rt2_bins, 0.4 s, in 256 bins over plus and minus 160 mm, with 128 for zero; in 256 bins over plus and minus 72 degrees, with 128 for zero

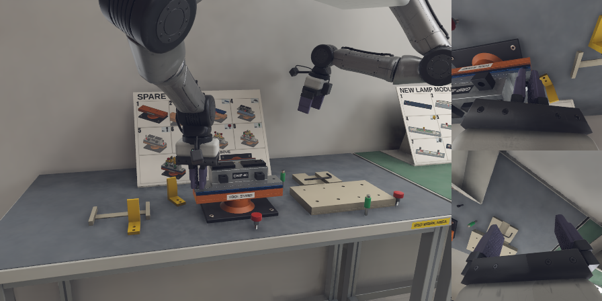R 188 -233 209, 23 0 -97, 0 -100 0, 94. L 249 296 89, -1 0 -100, 88 47 0, 9. Base. Camera -242 880 392, 55 -78 -28, -82 -58 0

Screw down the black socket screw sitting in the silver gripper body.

0 128 128 128 128 128 128 0 137 128 128 128 128 37 254 128 128 128
